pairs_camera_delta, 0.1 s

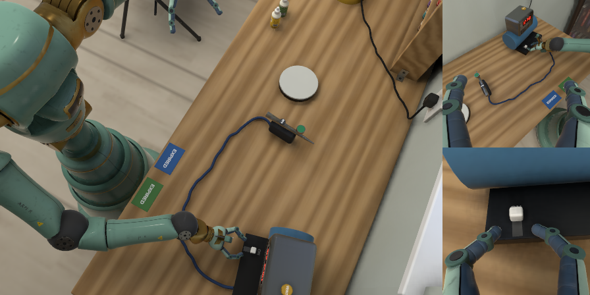R 51 249 924, 81 40 44, -25 90 -35, 27, tips 0 -19 96, 0 19 97. L -51 -253 723, 36 90 23, -93 38 -2, 83, tips 0 50 96, 0 -49 97. Camera 999, 0 -36 -93

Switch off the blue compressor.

R: position x=+0 y=-1 z=-1 grip=+1 thumb thumb_x=+0 thumb_y=+0 thumb_z=+0 index index_x=+0 index_y=+0 index_z=+0 | L: position x=+0 y=+0 z=+0 rotation rx=+0.0 ry=+0.1 rz=+0.0
